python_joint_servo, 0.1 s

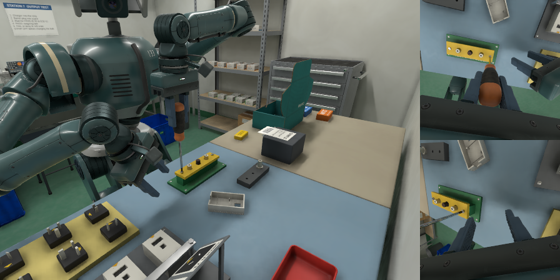R joints 39 50 -37 123 -95 88 36, 376 -141 82, 3 50 -87, 37 -81 -45, 56. L joints 118 8 -97 99 -62 83 86, 352 -44 206, -1 0 -100, -2 -100 0, 29. Torso joints 344. Base. Camera 775 -405 413, -59 68 -43, 76 65 -1
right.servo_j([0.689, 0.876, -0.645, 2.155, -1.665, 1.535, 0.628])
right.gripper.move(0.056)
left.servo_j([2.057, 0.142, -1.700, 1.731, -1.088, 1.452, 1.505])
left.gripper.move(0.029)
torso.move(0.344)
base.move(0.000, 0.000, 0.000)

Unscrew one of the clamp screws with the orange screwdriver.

right.servo_j([0.690, 0.876, -0.645, 2.153, -1.664, 1.536, 0.627])
left.servo_j([2.066, 0.144, -1.716, 1.739, -1.085, 1.426, 1.616])
left.gripper.move(0.000)
